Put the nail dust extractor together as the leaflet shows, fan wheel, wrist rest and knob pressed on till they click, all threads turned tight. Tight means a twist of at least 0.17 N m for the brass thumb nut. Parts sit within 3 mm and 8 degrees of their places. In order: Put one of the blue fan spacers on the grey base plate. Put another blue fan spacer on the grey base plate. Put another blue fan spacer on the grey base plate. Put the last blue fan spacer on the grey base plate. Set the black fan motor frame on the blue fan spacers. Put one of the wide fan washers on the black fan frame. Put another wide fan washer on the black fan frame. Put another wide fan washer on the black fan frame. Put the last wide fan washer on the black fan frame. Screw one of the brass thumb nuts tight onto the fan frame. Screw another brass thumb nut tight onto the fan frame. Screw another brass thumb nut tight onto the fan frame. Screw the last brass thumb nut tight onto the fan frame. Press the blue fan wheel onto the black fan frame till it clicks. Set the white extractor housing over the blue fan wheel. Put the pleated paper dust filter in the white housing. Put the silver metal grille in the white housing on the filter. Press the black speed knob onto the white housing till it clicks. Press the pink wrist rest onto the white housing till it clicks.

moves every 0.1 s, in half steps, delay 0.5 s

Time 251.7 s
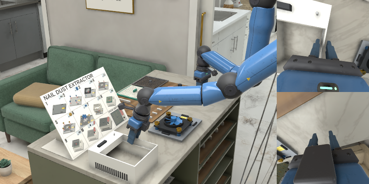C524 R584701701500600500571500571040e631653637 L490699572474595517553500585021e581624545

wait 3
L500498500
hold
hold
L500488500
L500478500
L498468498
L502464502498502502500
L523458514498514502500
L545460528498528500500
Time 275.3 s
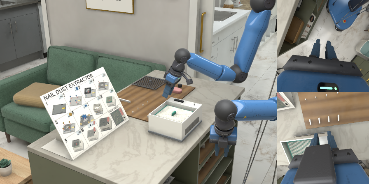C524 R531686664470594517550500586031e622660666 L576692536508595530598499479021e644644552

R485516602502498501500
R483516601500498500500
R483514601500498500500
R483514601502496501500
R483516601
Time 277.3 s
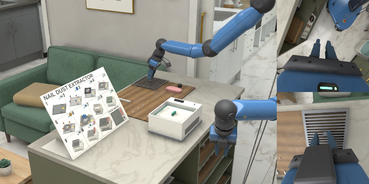C524 R514703765470594514542500591031e594638708 L576692536508595530598499479021e644644552

R503514505
R506528508
R505530505
R501524502
R500514500
hold
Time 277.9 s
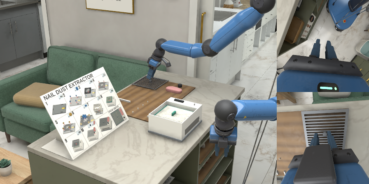C524 R514703765470594514542500591031e594638708 L576692536508595530598499479021e644644552

hold
R502498499499498502477
hold
R500500500500500500500
hold
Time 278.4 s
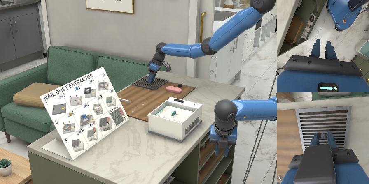C524 R514709766470594514542500591031e594637709 L576692536508595530598499479021e644644552

R500500500
hold
hold
hold
R500492500
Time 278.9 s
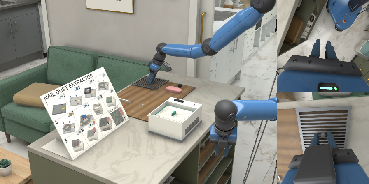C524 R514709766469594514541500591026e594637709 L576692536508595530598499479021e644644552

R501482496
R504466476
R512458447
R519458422
R522462406
R523468401
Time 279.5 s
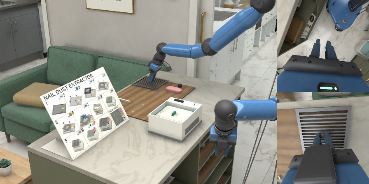C524 R514708766469594514541500591017e594638709 L576692536508595530598499479021e644644552

R523472401
R523472403
R523472403
R523472401
R524470399
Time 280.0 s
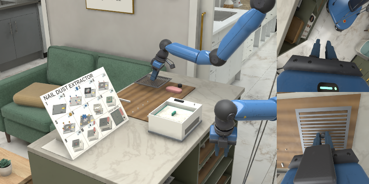C524 R519698745469594514542500591017e605651694 L576692536508595530598499479021e644644552

R524470399
R523470401
R521472400
R521474400
R524478399
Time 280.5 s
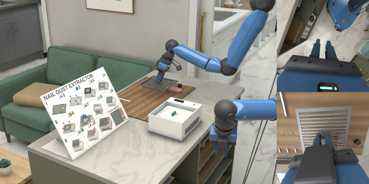C524 R526691717469594514542500591017e616658681 L576692536508595530598499479021e644644552

R524482399
R524488397
R524492397
R524496397
R522496396
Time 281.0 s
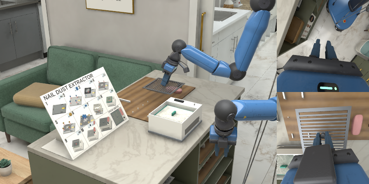C524 R532684689469594514542500591017e624660672 L576692536508595530598499479021e644644552

R522496396
R524496397
R524496397
R522496398
R519496414
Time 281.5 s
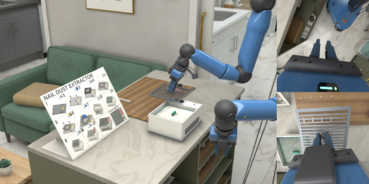C524 R539682661469594514542500591017e628661667 L576692536508595530598499479021e644644552

R516496434
R509496459
R503498480
R502498494
hold
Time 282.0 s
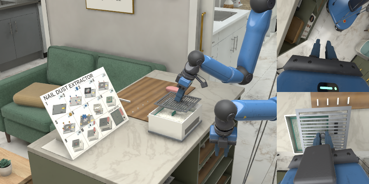C524 R545682634469594514542500591017e627660661 L576692536508595530598499479021e644644552

hold
hold
hold
hold
hold
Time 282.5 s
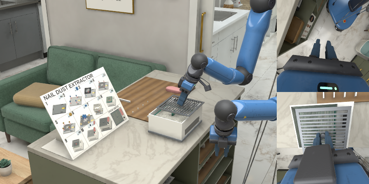C524 R546682628469594514541500591017e626660659 L576692536508595530598499479021e644644552

R486504490501498496500
R470512481502498494500
R466516480502500494500
R471516486
R479508492
R488498497
R494496498
hold
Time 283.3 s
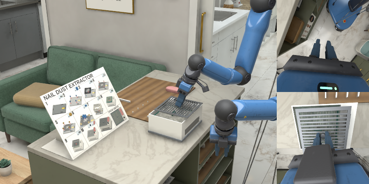C524 R542684625472595514541498591017e620658656 L576692536508595530598499479021e644644552

R498498499499500502500
R498500499499500504500
R500502500498500506500
R500504500498498506500
R500506500499498504500
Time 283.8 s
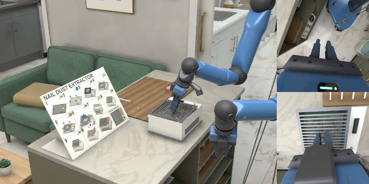C524 R538686623473595515541498591017e618657654 L576692536508595530598499479021e644644552

R502506501
hold
hold
R500502500500500500512
hold
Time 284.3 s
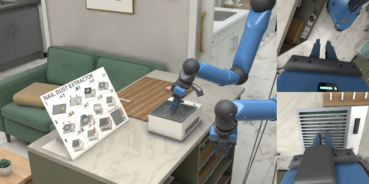C524 R538687623470594514541500591017e620658656 L576692536508595530598499479021e644644552

hold
hold
hold
hold
hold
R502484501
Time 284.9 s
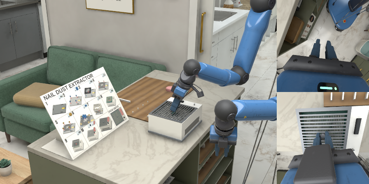C524 R538688623469594513540500591025e620658656 L576692536508595530598499479021e644644552

R503470505500500500513
R505470526
R508476554
R511488580500498500500
R517502598500496500500
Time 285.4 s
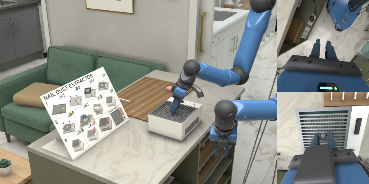C524 R538687623469594513540500592029e620658656 L576692536508595530598499479021e644644552

R518506602
R518506600502498501500
R516508600502496501500
R516510600
R516514600502498501500
